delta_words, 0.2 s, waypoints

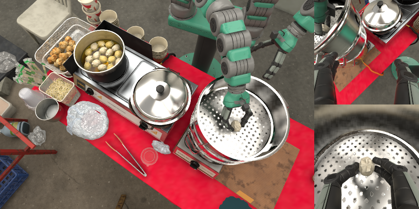R 277 768 197, 14 74 -66, -98 0 -21, 29, tips 0 -24 146, 12 21 147, -12 23 147. L 387 722 444, -50 81 -30, -18 24 95, 126, tips 0 75 145, 12 -74 147, -12 -74 147. Camera 1135, -3 94 35, 100 4 0

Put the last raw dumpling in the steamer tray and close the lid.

R right 0 tipaway 0 close 15t500503499i500498499m500497499 L right 0
